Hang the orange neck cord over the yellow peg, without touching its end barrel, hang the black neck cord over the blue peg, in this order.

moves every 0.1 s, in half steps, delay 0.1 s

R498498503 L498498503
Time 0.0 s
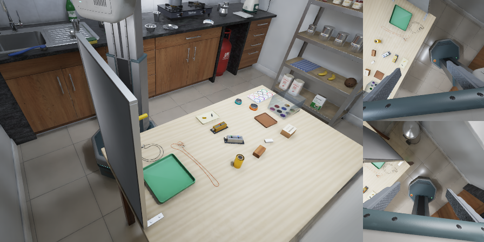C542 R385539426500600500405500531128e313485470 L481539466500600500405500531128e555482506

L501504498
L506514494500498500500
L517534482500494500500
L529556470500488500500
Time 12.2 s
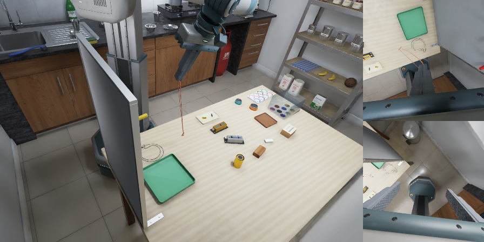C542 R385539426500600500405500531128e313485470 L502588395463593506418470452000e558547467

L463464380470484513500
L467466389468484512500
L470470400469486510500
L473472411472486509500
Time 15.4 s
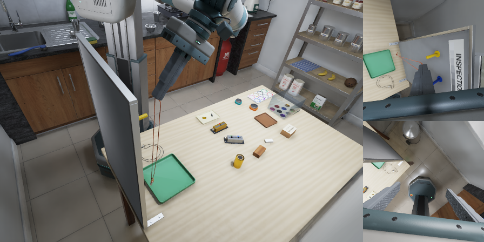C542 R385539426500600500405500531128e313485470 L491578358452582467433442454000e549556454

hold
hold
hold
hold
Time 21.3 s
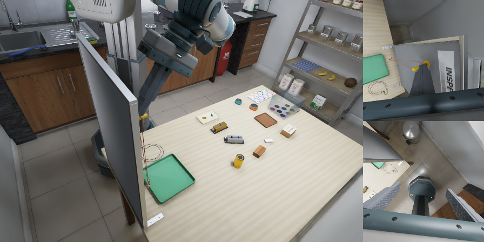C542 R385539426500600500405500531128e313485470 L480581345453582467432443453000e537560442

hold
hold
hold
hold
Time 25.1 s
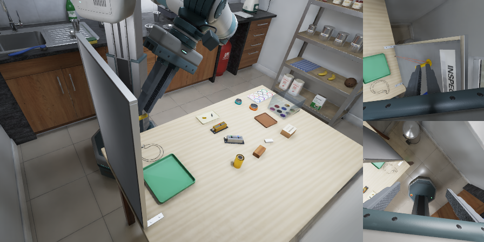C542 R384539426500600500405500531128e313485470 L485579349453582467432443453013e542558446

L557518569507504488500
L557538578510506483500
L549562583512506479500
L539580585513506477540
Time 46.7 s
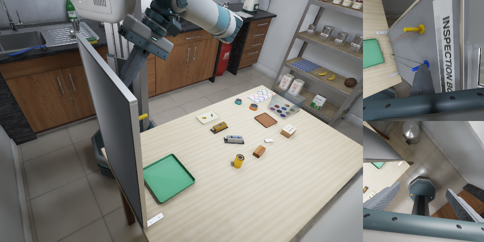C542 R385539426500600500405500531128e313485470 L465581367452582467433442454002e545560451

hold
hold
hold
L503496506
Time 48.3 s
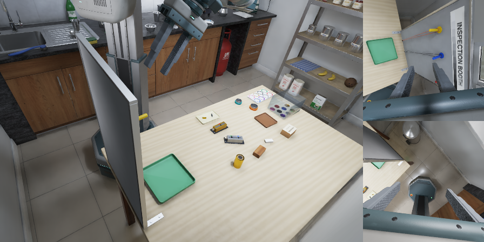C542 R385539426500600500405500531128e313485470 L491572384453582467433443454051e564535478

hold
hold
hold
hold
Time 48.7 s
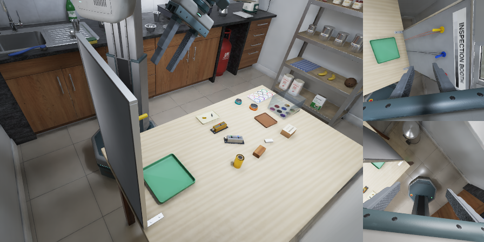C542 R384539426500600500405500531128e313485470 L492571385453582468433443453051e565533480

L499496506
hold
hold
hold
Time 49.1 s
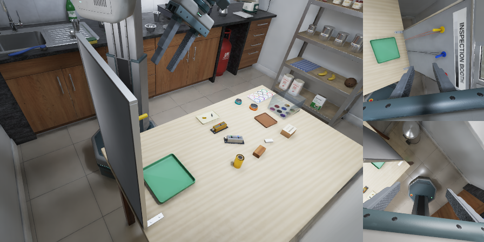C542 R385539426500600500405500531128e313485470 L492571385453582468433443453051e565532480

hold
hold
hold
hold
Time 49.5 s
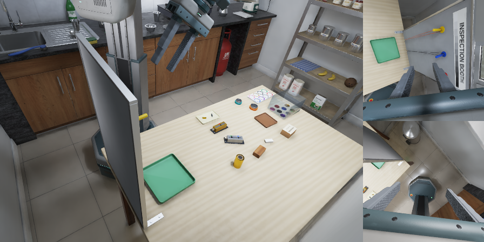C542 R385539426500600500405500531128e313485470 L492571385453582468433443453051e565532480

hold
hold
hold
hold
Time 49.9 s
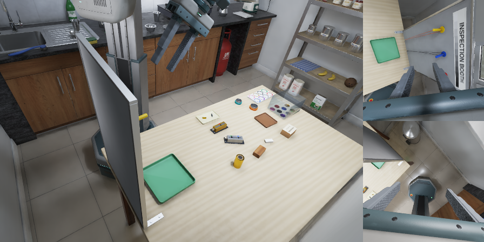C542 R385539426500600500405500531128e313485470 L492571385453582468433443453051e565532480

hold
hold
hold
hold
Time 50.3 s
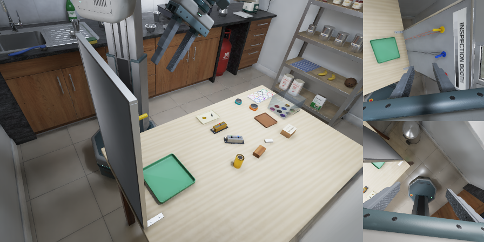C542 R385539426500600500405500531128e313485470 L492571385453582468433443453051e565532480

done
